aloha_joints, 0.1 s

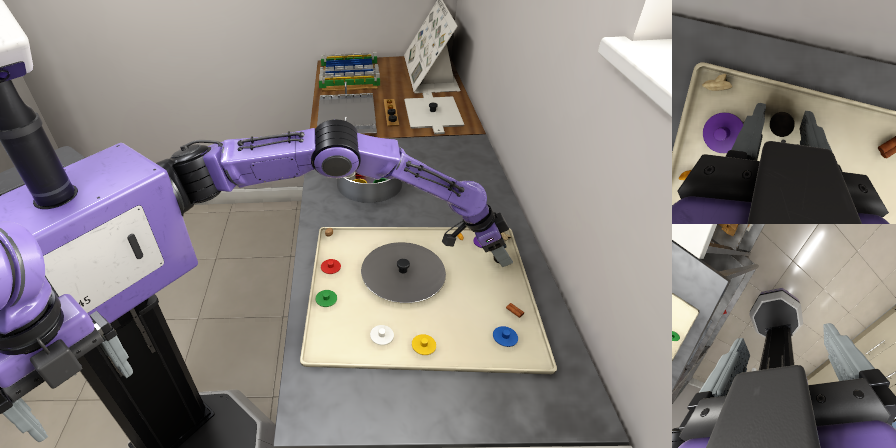R joints 148 39 64 106 97 115 -160, 402 -136 369, 0 0 -100, 0 -100 0, 94. L joints 109 38 -27 52 40 -27 -18, 545 738 34, 39 36 -85, 67 -74 0, 45. Torso joints 782. Base. Camera 840 -132 857, -54 54 -64, 74 67 -6
[1.901, 0.664, -0.467, 0.914, 0.703, -0.473, -0.309, 0.48, 2.588, 0.685, 1.125, 1.854, 1.692, 2.002, -2.789, 1.00, 0.782, 0.000, 0.000, 0.000]

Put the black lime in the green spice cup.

[1.890, 0.667, -0.462, 0.904, 0.704, -0.476, -0.306, 0.07, 2.587, 0.683, 1.125, 1.853, 1.692, 2.002, -2.789, 1.00, 0.782, 0.000, 0.000, 0.000]
